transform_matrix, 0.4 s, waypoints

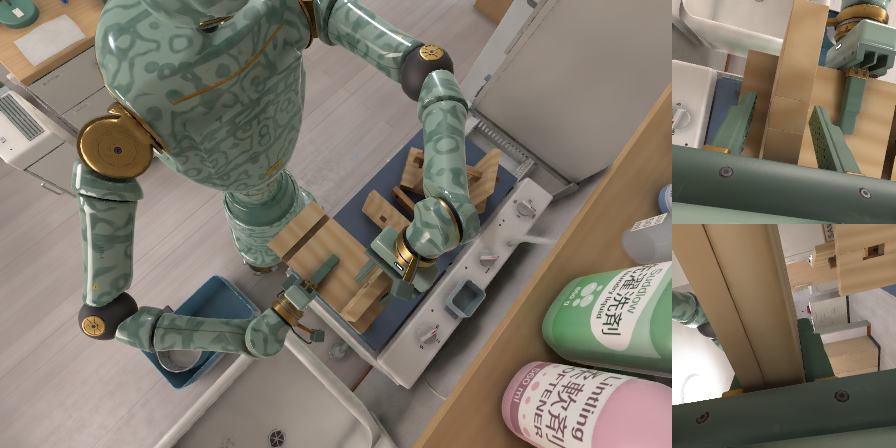R 449 -102 1088, 0 100 0, -2 0 -100, 26. L 544 -100 1180, -1 -49 -87, -100 0 1, 50. Base. Camera 501 -222 1776, -15 26 -95, 73 68 7
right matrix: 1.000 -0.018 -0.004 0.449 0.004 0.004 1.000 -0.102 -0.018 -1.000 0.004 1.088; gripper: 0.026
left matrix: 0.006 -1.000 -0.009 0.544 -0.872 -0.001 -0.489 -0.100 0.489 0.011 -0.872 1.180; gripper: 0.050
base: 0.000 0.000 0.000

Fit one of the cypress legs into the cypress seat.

right matrix: 1.000 -0.013 -0.004 0.449 0.004 0.007 1.000 -0.102 -0.013 -1.000 0.007 1.089; gripper: 0.016
left matrix: 0.010 -1.000 -0.007 0.544 -0.872 -0.006 -0.489 -0.063 0.489 0.011 -0.872 1.227
